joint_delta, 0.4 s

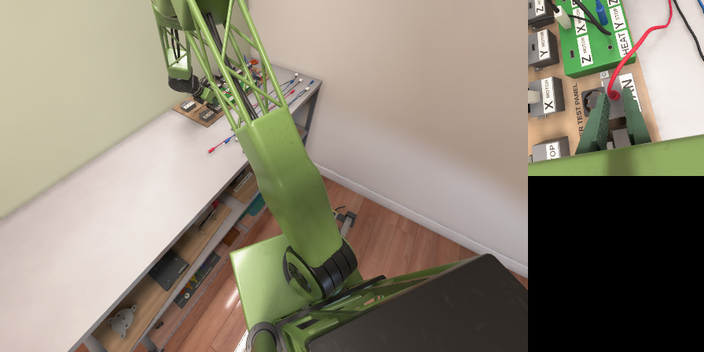R joints -17 41 106 -61 38 122, 887 111 41, 33 -47 -82, -81 -58 0, 21. Torso joints 542. Base. Head -20 55. Camera 8 171 632, 53 -19 -82, -34 -94 0

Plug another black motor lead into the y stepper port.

R497479492571507431505 B500500500 E500500
